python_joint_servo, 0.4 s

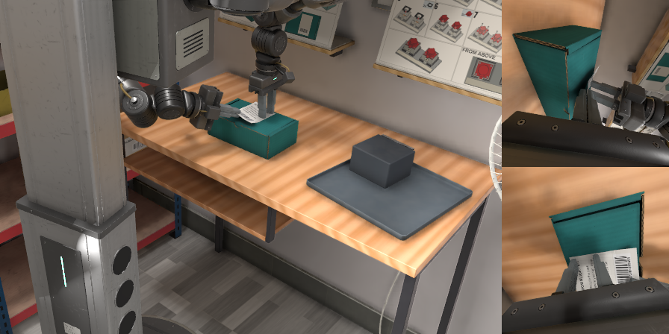R joints 83 12 -118 85 -60 -6 85, 523 -129 884, 3 -1 -100, -98 21 -4, 29. L joints 42 10 -121 94 64 -45 -52, 457 -63 891, 79 -51 -34, 29 -18 94, 0. Torso joints 862. Base. Camera -852 -721 1584, 78 36 -51, 44 -90 5
right.servo_j([1.453, 0.212, -2.068, 1.480, -1.044, -0.106, 1.487])
right.gripper.move(0.029)
left.servo_j([0.731, 0.179, -2.107, 1.646, 1.120, -0.782, -0.907])
left.gripper.move(0.000)
torso.move(0.862)
base.move(0.000, 0.000, 0.000)

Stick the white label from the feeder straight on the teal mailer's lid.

right.servo_j([1.453, 0.099, -2.035, 1.379, -1.082, -0.070, 1.508])
right.gripper.move(0.028)
left.servo_j([0.734, 0.181, -2.109, 1.649, 1.113, -0.778, -0.902])
left.gripper.move(0.001)
